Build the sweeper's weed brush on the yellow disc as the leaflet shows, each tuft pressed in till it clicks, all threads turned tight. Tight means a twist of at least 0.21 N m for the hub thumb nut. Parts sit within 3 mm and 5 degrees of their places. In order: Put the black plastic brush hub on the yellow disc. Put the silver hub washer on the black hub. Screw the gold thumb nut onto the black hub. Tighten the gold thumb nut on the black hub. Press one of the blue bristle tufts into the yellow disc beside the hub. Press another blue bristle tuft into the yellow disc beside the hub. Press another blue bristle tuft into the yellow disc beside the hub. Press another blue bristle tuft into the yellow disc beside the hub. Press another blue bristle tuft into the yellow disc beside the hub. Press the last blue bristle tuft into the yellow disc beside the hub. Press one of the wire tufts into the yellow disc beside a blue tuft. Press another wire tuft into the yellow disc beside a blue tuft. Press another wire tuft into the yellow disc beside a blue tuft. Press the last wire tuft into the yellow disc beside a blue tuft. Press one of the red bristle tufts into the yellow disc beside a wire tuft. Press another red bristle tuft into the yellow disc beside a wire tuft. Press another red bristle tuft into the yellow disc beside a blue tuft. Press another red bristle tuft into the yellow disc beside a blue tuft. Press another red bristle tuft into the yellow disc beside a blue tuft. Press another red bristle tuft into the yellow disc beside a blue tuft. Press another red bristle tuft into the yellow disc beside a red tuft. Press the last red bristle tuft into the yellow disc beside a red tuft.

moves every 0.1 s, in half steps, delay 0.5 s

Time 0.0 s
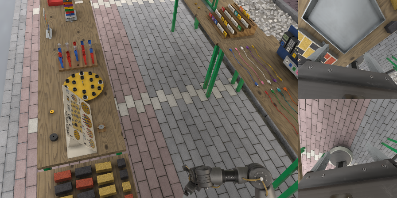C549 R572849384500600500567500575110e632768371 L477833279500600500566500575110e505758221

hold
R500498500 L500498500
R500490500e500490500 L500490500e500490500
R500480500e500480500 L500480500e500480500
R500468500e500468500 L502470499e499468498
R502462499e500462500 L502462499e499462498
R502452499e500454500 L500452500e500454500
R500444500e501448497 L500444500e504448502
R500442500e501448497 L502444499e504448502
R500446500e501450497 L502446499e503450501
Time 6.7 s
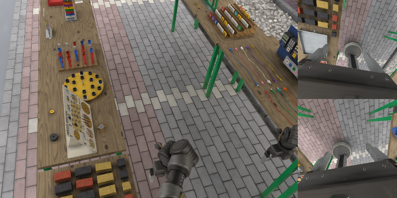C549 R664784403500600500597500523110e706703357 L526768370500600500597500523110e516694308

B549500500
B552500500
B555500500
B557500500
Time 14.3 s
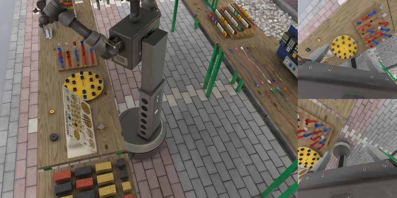C549 R406785752500600500551500586110e468703750 L334768630500600500551500586110e372694579

L507496503 B506501505
B501501510
B499501523
R501498494 L501500494 B499501541
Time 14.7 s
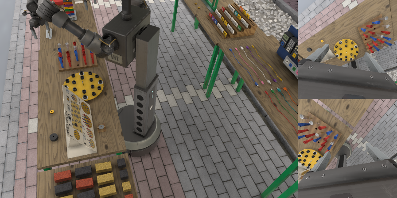C549 R386785751500600500545500589110e450703753 L323769624500600500545500589110e366694576

R495498491 L495502489 B500501555
B500501565
R494500494 B500501571
L502500499 B500501575
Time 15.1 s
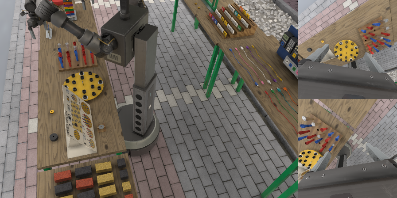C549 R382785750500600500542500591110e443703754 L322768621500600500542500591110e365694574

R504498500 B500501573
B499501568
B499501558
R501500502 B499501547
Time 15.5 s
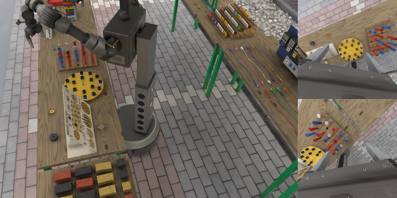C549 R360785729500600500525500597110e420703745 L324769592500600500525500597110e375694554

L500498504 B500501532
R501500506 L500498507 B499501516
R501500509 L499498510
hold
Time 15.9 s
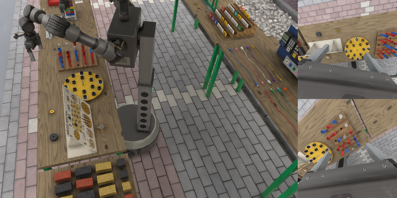C549 R342784704500600500506500600110e398703731 L334768562500600500506500600110e391694535

hold
hold
hold
R501500497
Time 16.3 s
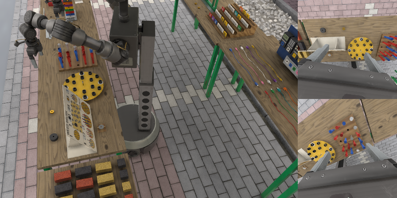C549 R338784695500600500500500600110e392703726 L338768554500600500500500600110e397694530

hold
hold
hold
hold
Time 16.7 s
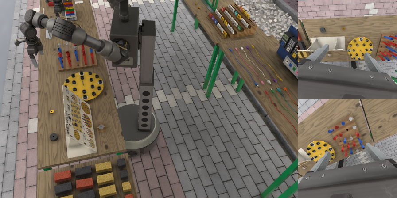C549 R338784696500600500500500600110e392703727 L338768554500600500500500600110e397694530

L503484479500504500462 B500500500
L508472455500510500500
L515494429500512500500
L519532413500512500500
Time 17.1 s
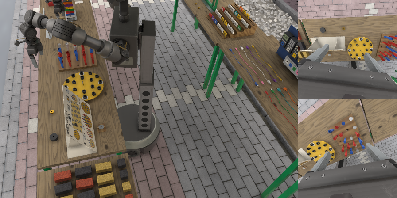C549 R338785696500600500500500600110e392703727 L338768555500600500500500600110e397694530

L518560404500512500500
L515570403500514500500e519532427
L516572408500514500500e520534434
L518574411500512500500e516544431
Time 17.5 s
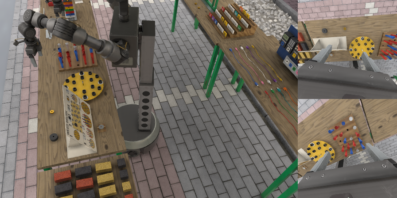C549 R338785696500600500500500600110e392703727 L339765549500600500504500600086e399693529

L519574417500512500500e513556431
L518576418500512500500e511558434
L515582418498512501500e510566437
L514584421498512501500e510566444
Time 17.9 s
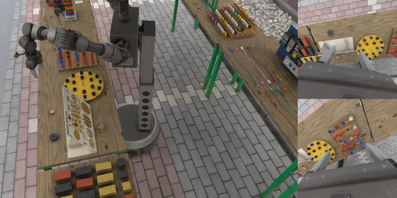C549 R338785696500600500500500600110e392703727 L343778528500600500514500599072e403699512

L515588425500512500500e510572447
L513590431500514500500e509568454
L512596436500514500500e507576458
L512598443498512501500e507578463
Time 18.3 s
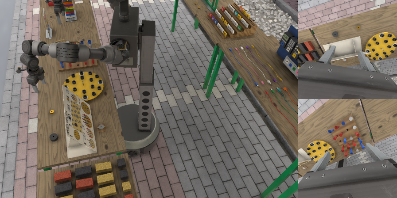C549 R338784696500600500500500600110e392703727 L346794512500600500522500597072e405710499

L511602449498512501500e503584467
L509606457500512500500e501580476
L508612467500512500500e497580483
L504612476500512500500e494580490
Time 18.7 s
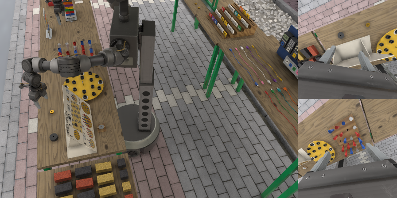C549 R338785696500600500500500600110e392703727 L348812498500600500531500595072e407725490

L502612487498512501500e489584497
L501616494499512503500e489576502
L502616499501512502500
L500612500501512502500
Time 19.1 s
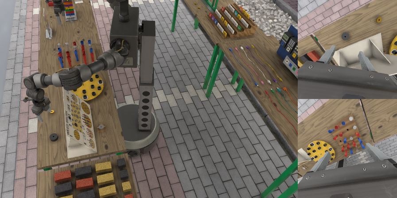C549 R338785696500600500500500600110e392704727 L350833489500600500539499592072e407741485

L499594503500508500500
L499574503
L499544503
L500524500
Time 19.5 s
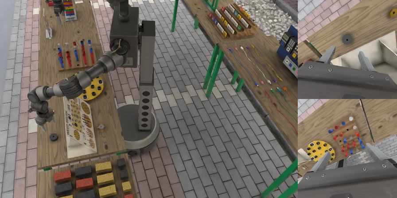C549 R338785696500600500500500600110e392703727 L350853487500600500546500589072e405753485

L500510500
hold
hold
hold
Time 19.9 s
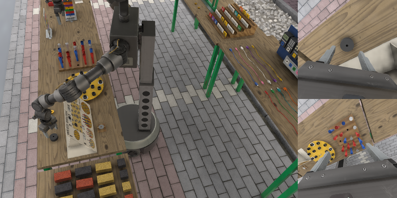C549 R338785696500600500500500600110e392704727 L350871487501600500550500587072e401764488

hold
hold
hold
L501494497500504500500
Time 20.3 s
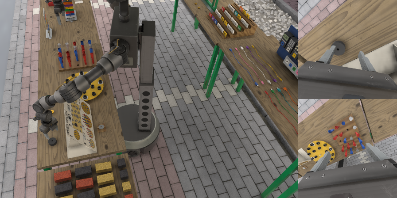C549 R338785696500600500500500600110e392704727 L350873487500600500550500587072e400766489

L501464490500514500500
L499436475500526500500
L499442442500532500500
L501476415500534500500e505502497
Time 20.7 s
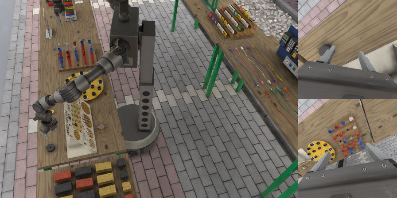C549 R338785696500600500500500600110e392704727 L350873487500600500550500587072e400766489

L501524426500534500500e498536508
L500556458500532500500e490548518
L499556487498522501500
L500532496
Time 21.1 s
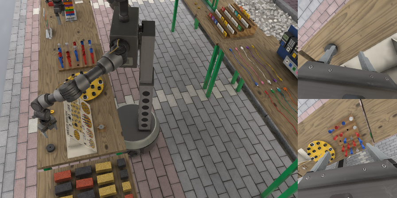C549 R338785696500600500500500600110e392704727 L350864482500600500562500579072e402761487

L501512502
hold
hold
hold
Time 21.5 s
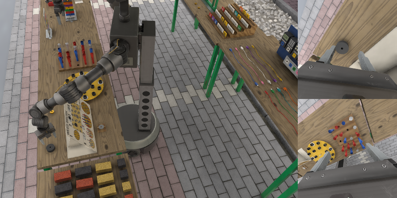C549 R338785696500600500500500600110e392703727 L350871472500600500576500564072e400768489

hold
hold
hold
hold
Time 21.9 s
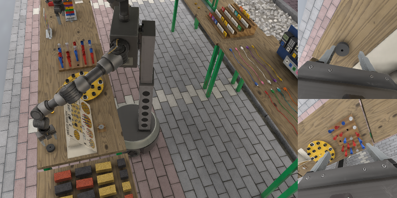C549 R338784696500600500500500600110e392703727 L350873472499600500577501564072e400769489

L500484486
L499474472502500499500
L499484468
L500504477
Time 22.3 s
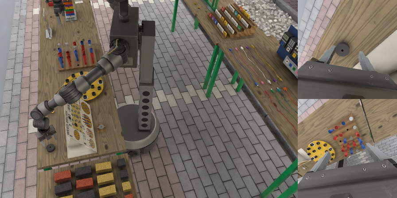C549 R338785696500600500500500600110e392703727 L350873472499600500577501564072e400769489

L500516486
L500516493
L500512500
L500506500
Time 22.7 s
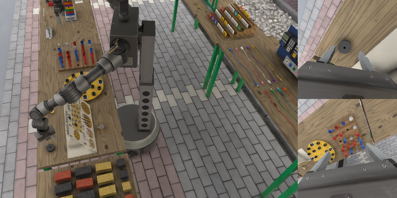C549 R338785696500600500500500600110e392703727 L350870468500600500577500564072e400768489

hold
hold
hold
L500522500
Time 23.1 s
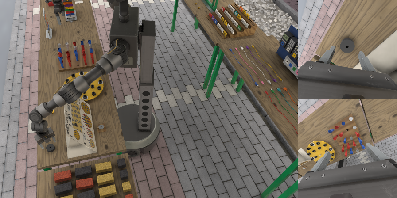C549 R338785696500600500500500600110e392703727 L350872466500600500577500564072e398771491

L500542500
L503552501
L500544500
L500534500
L500522500
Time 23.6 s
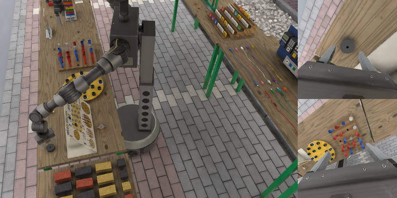C549 R338785696500600500500500600110e392703727 L350874466500600500577500564072e398772492

L500510500
hold
hold
L500500500500500500466
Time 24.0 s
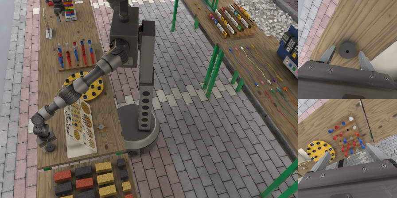C549 R338785696500600500500500600110e392703727 L350882466500600501577500564072e396779496

hold
hold
hold
hold
hold
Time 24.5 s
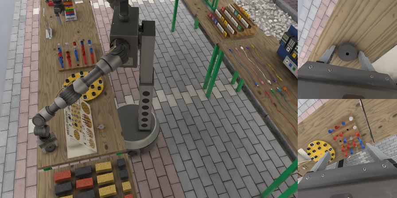C549 R338785696500600500500500600110e392703727 L350884466500600500577500564072e395783498

hold
hold
L499460506
L495422515
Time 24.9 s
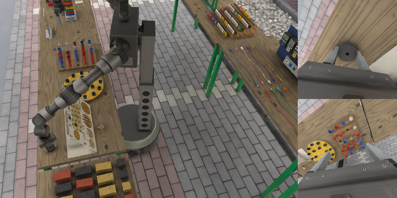C549 R338785696500600500500500600110e392703727 L350884466500600500577500564051e395783498

L488398533
L483402555e513414471
L474412572
L468424586
L466438597
L466446601
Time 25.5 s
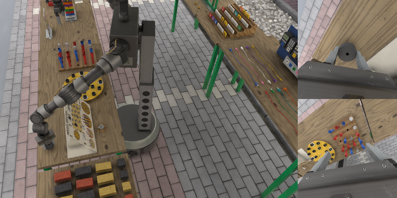C549 R338785696500600500500500600110e392703727 L349873469500600500577500564051e399771491

L468452604
L470458608
L474464610e466476533
L478468612
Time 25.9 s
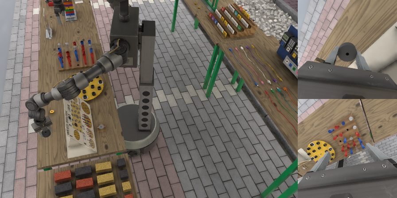C549 R338785696500600500500500600110e392703727 L343857484500600500577500564051e398759490

L482472612500500500500
L489476615
L497476617
L503476616e470486542
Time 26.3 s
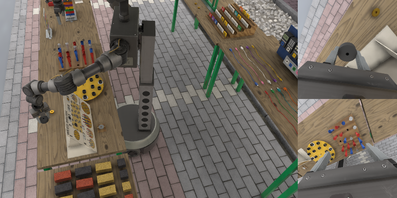C549 R338784696500600500500500600110e392703727 L338849505500600500577500564051e393755496

L512476615e471470544
L521476614e472466546
L530476613e474474545
L541480611e476472545
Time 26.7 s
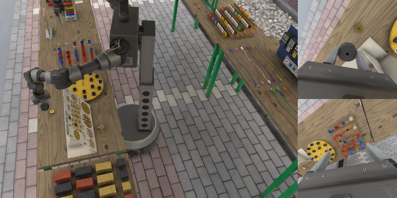C549 R338785696500600500500500600110e392703727 L335844528500600500577500564051e386752503

L548478604e477472550
L555480600e479478546
L562482600e479490546
L566488598e478482556
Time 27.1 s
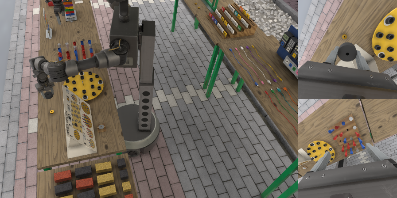C549 R338785696500600500500500600110e392703727 L339839551500600500577500564051e381747512

L571492595e479472565
L576498592
L578506588
L580514587
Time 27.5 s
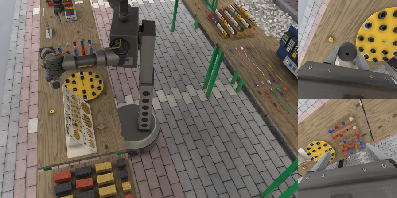C549 R338785696500600500500500600110e392703727 L350836571499600500577501564051e376743522

L578528581
L575544576
L561568561e483554574
L548584548
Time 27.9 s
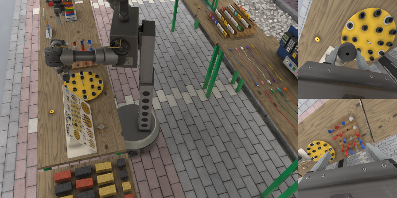C549 R338785696500600500500500600110e392703727 L362835587499600500577501564051e373739531

L527584525
L511566510
L500542500
L500524500
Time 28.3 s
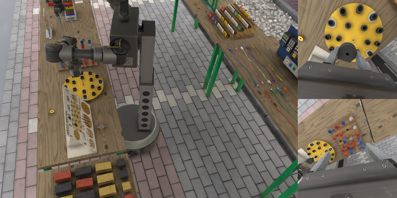C549 R338785696500600500500500600110e392703727 L379843604500600500577500564051e368748551

L500512500
hold
hold
hold
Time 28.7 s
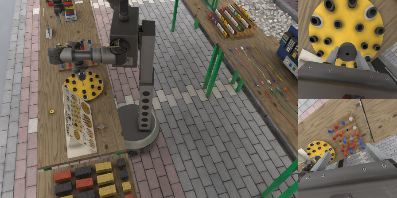C549 R338785696500600500500500600110e392703727 L382856607500600500577500564051e367758556

hold
L501508497
L501516494
L501518494
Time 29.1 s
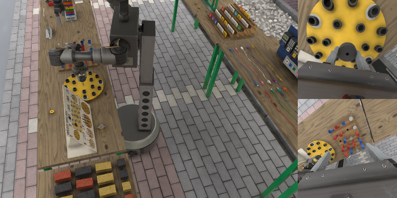C549 R338785696500600500500500600110e392703727 L382859607500600500577500564051e368761556

L500514496
L499512498
L500510500
L500506500
hold
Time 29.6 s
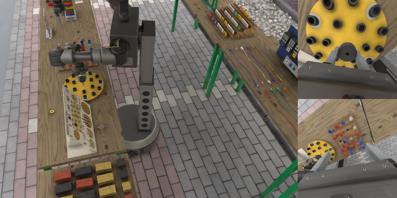C549 R338785696500600500500500600110e392703727 L382861606500600500577500564051e368763555

hold
hold
L503518501
L503536501
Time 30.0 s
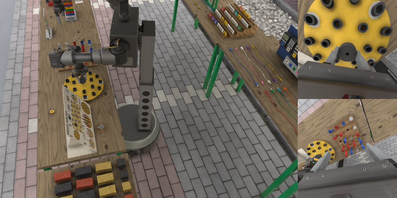C549 R338785696500600500500500600110e392703727 L382863606500600500577500564051e368764555

L501548502e504532510
L500546500
L500534500
L502518499
L500506500
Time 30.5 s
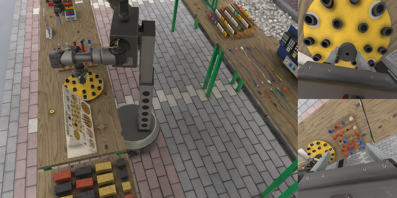C549 R338785696500600500500500600110e392703727 L382866606500600500577500564051e368767556

hold
hold
L500500500500500500521
hold
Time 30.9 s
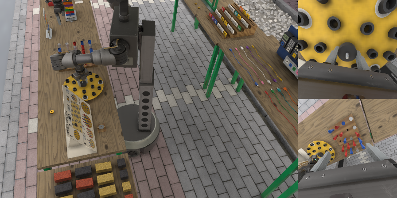C549 R338785696500600500500500600110e392703727 L382873606500600500577500564051e369772556

hold
hold
hold
hold
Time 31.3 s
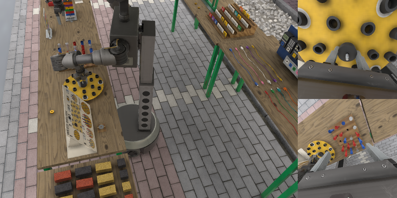C549 R338785696500600500500500600110e392703727 L382874606500600500577500564051e369772556

L500462500500488500482
L502422499500476500500
L503394493500470500500
L512394481500472500500e496418474
Re499500498 L524412452e501424457
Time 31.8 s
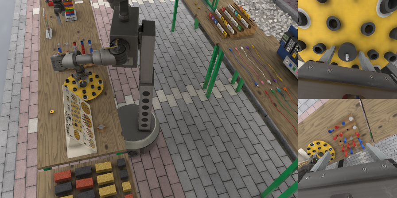C549 R338785696500600500500500600110e392703727 L382874606500600500577500564072e369772556

L538436425499498498500e509446435
L549470404499504498500e514472416
L551494396e520498410
L553512392499498498500e524516405
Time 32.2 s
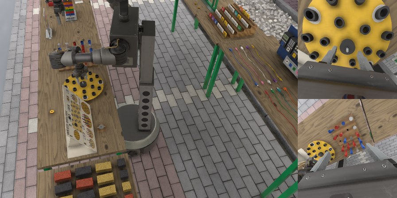C549 R338785696500600500500500600110e392703727 L382862606500600500568500573056e368764554

L552520395499494498500e531526401
L551524396500488500500e539526396
L551524400500482500500e549532397
L543520414499480498500e545516413
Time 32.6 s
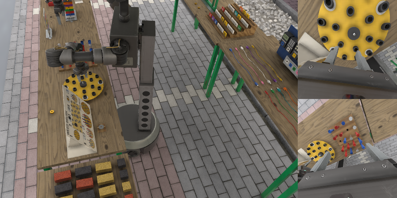C549 R338785696500600500500500600110e392703727 L390848591500600500564500577054e370752538

L538518432499480498500e524474455
L529514444500482500500e502426499
L526514439498478501500e510430489
L530516420500468500500e551478426
